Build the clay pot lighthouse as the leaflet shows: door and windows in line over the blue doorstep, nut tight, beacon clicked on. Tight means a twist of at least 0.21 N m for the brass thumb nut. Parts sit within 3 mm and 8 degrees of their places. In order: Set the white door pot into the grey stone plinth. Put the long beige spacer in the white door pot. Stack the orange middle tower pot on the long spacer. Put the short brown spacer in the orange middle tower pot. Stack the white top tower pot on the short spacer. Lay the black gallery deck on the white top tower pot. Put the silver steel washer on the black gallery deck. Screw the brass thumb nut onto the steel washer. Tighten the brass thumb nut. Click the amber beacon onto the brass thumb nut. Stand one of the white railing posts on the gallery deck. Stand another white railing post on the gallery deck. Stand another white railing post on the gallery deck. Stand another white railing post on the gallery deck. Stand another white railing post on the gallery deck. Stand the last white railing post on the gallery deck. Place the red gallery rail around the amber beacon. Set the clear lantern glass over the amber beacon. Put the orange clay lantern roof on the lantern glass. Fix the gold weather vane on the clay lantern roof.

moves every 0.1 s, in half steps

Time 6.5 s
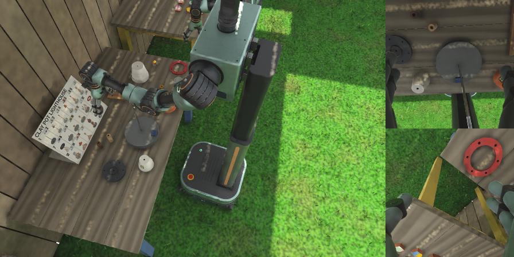C560 R506801590495599511409500459099t500441646i512558647m488558647e579713560 L389784449500600500535500594126t500575645i512426647m488426647e460736415

R497492503505536502500
R498494505507536502500
R498494505507536502500
R498492505507536502500
R498492505506536500500
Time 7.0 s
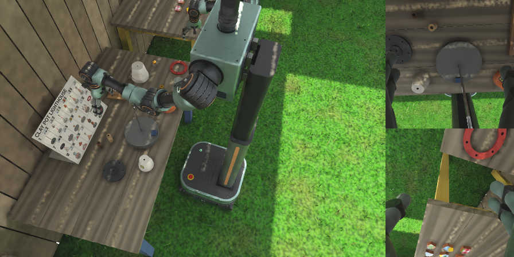C560 R505800593499598518400500493101t500440645i512559647m488559647e578717559 L389784449500600500535500594126t500575645i512426647m488426647e460736415

R497494503506536500500
R499494503506536500500
R499492504506538500500
R498494505506536500500
R498494505506536498500
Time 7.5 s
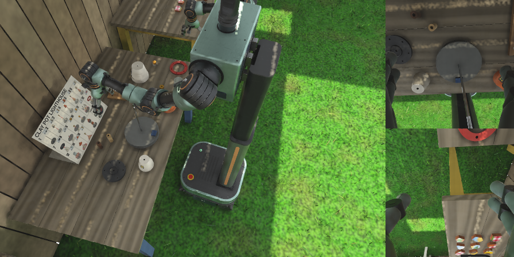C560 R504799595506597523404500527101t500440645i512559647m488559647e574724556 L389784449500600500535500594126t500575645i512426647m488426647e460736415

R498494505506536498500
R498494505506536498500
R497492503506536498500
R499492503508538497500
R499494504507536495500
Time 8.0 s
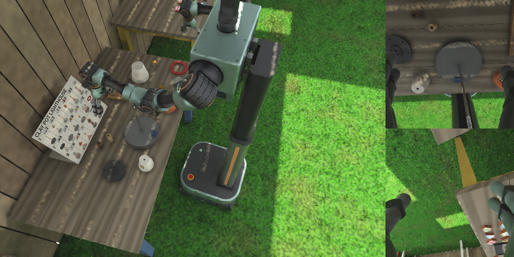C560 R503798597517596524419500558101t500440645i512559647m488559647e567730553 L389784449500600500535500594126t500575645i512426647m488426647e461736415

R498494505505536496500
R497492503505536496500
R497492503505538496500
R498494505505536496500
R496494506503536497500
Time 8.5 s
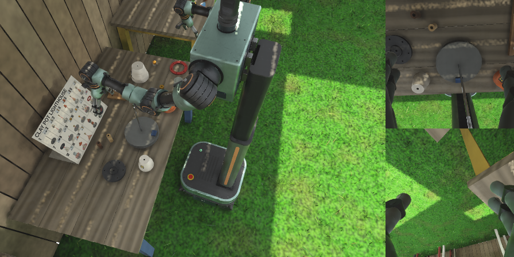C560 R502797598528594519444500583101t500440645i512559647m488559647e558735551 L389784449500600500535500594126t500575645i512426647m488426647e461736415

R495492504502536495500
R497492503502536495500
R497492503502536495500
R497492503502536495500
R495492504502536495500
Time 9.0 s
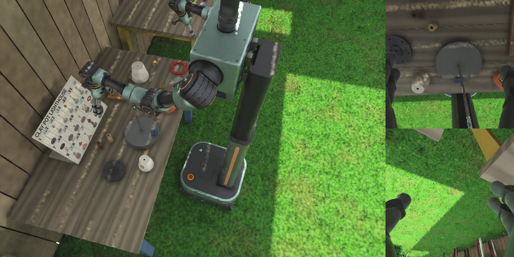C560 R501796600537592510472501596101t500440645i512559647m488559647e547736550 L389784449500600500535500594126t500575645i512426647m488426647e461736415

R495492504502536495500
R495492504502536495500
R497492503502534495500
R497492503501530496500
R497492503501526496500
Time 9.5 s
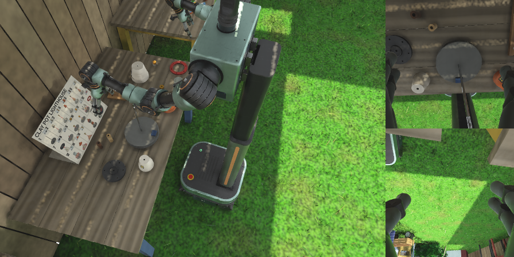C560 R500794601543590498504500600101t500440645i512559647m488559647e537734552 L389784449500600500535500594126t500575645i512426647m488426647e461736415

R498494501501518497500
R499496498500512500500
R501496497500506500500
R502496499
hold
hold
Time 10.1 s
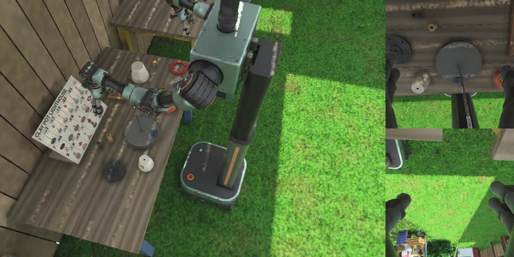C560 R499794602544590493515500599101t500440645i512559647m488559647e533732553 L389784449500600500535500594126t500575645i512426647m488426647e461736415

hold
hold
R502496495
R504494494
hold
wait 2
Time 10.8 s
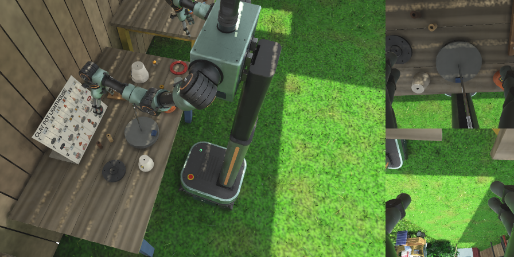C560 R500794602543590494514500599101t500440645i512559647m488559647e534732553 L389784449500600500535500594126t500575645i512426647m488426647e461736415

B503502503
B511507511
B522515523
B533523534
B542529543
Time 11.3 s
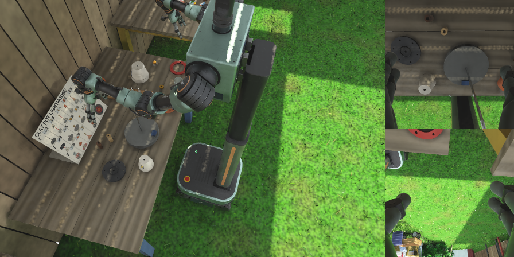C560 R480794597543590496508501600101t500440645i512559647m488559647e516732549 L380783437499600499529501596126t500575645i512426647m488426647e451735407

B547533549
B550535553
B548534551
B546532548
B538527540
